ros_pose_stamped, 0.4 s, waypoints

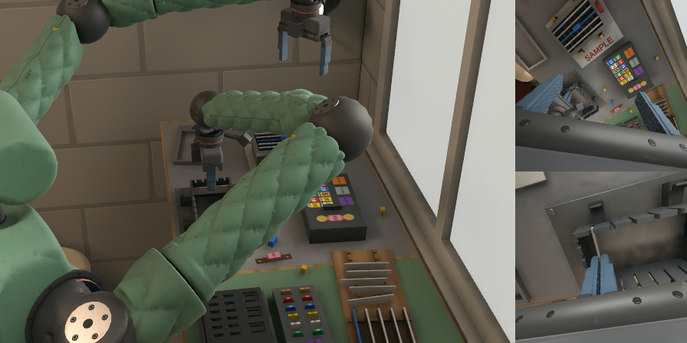R 706 139 52, 0 0 -100, -64 -77 0, 2. L 916 32 341, 0 0 -100, 0 -100 0, 110. Base. Camera -450 -1016 1127, 64 55 -54, 66 -75 1
right_pose: {position: {x: 0.7062, y: 0.1387, z: 0.0520}, orientation: {x: -0.940, y: 0.340, z: -0.001, w: 0.000}}
right_gripper: {position: 0.0020}
left_pose: {position: {x: 0.9156, y: 0.0324, z: 0.3406}, orientation: {x: -1.000, y: 0.000, z: 0.001, w: 0.000}}
left_gripper: {position: 0.1100}
base: {forward: 0.0000, left: 0.0000, turn_left: 0.000}

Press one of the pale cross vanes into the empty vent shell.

right_pose: {position: {x: 0.7052, y: 0.1380, z: 0.0311}, orientation: {x: -0.940, y: 0.340, z: -0.002, w: 0.000}}
right_gripper: {position: 0.0004}
left_pose: {position: {x: 0.9146, y: 0.0321, z: 0.3414}, orientation: {x: -1.000, y: 0.000, z: 0.001, w: 0.000}}
